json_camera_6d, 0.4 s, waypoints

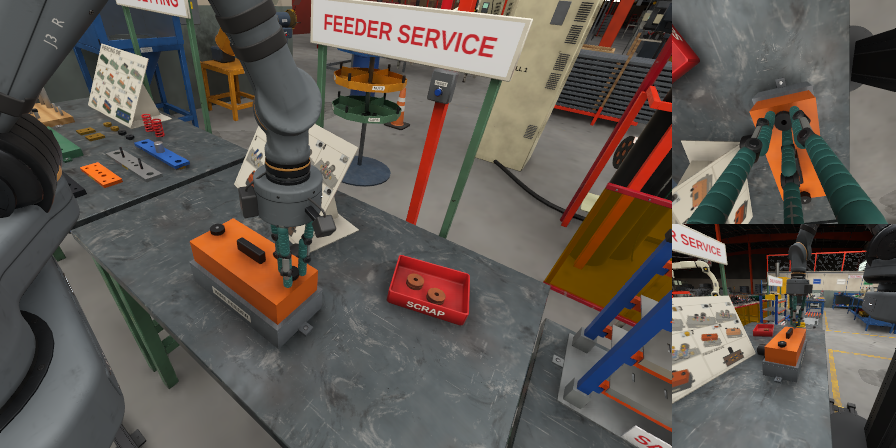R -82 86 582, -7 80 60, -13 59 -80, 27. Base. Camera 1385, 7 -80 -60
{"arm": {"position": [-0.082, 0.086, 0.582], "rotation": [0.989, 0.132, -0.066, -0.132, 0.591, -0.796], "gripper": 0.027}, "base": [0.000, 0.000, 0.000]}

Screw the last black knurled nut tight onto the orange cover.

{"arm": {"position": [-0.083, 0.092, 0.587], "rotation": [0.989, 0.131, -0.066, -0.131, 0.591, -0.796], "gripper": 0.018}, "base": [0.000, 0.000, 0.000]}
